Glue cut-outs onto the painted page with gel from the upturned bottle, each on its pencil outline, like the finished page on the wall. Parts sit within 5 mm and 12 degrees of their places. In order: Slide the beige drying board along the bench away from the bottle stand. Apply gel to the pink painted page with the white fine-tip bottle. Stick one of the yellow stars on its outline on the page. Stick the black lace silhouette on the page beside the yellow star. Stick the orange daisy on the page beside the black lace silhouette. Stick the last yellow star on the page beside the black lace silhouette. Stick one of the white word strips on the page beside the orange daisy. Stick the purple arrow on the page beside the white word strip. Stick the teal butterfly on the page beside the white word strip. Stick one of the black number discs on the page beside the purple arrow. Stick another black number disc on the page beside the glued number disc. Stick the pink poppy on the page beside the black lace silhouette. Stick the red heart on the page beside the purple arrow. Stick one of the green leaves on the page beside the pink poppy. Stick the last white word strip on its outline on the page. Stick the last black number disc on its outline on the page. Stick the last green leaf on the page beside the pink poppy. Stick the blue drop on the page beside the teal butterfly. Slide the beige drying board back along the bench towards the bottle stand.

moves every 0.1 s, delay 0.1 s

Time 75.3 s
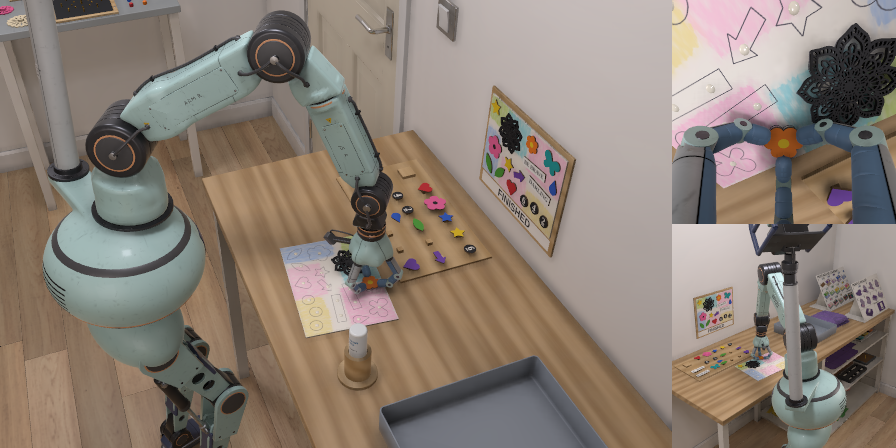C540 R512788537500600500572500570033t500475632i521512632m479512632e470650546

Ri502501500
Rm499501500
Rt500500501m499501501
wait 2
R500494500i501501500
R501487500500501500500t500501500i500501500
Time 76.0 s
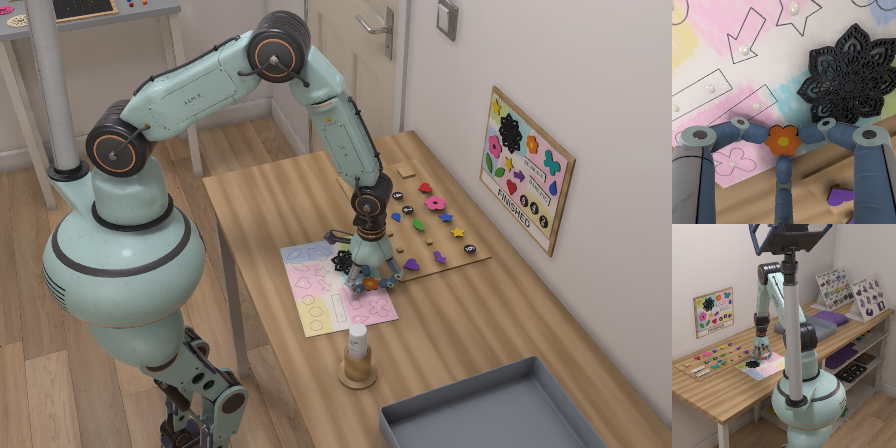C540 R512787537500600500572500570037t500473633i523513632m477513633e470649546

R505478503500502500500
R510472507500503500500
R520473516500505500500
R530479523500507501500
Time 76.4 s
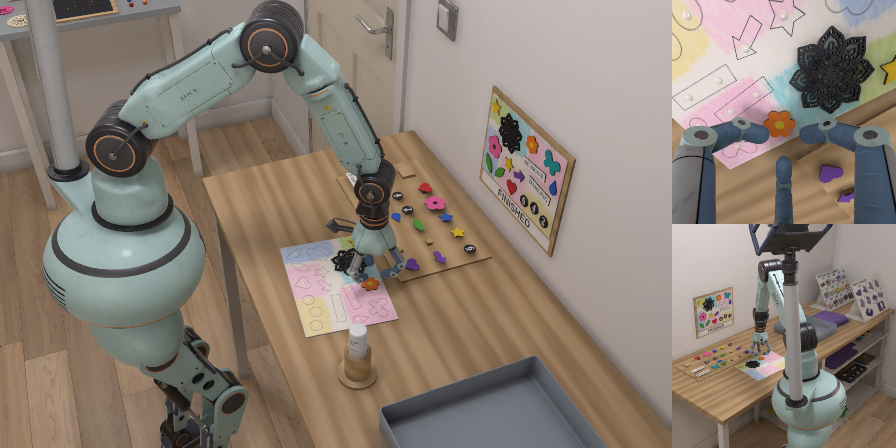C540 R515777539500600500574500567037t500474633i523513632m477513633e466644549

R537487528500509501500
R539493529500510500500
R539498529500510499500
R539500530501510499500
